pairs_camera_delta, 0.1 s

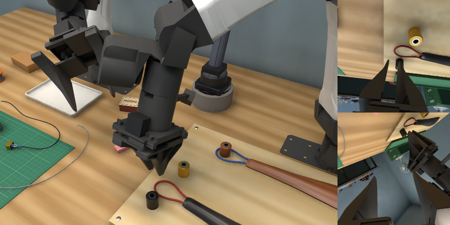R -140 -26 620, 24 85 -47, 93 -34 -13, 75. L -21 95 590, -22 92 32, 81 35 -48, 20. Camera 1290, 0 -79 -61

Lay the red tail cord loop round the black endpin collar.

L: position x=-2 y=+6 z=+4 rotation rx=-0.1 ry=-0.3 rz=+0.4
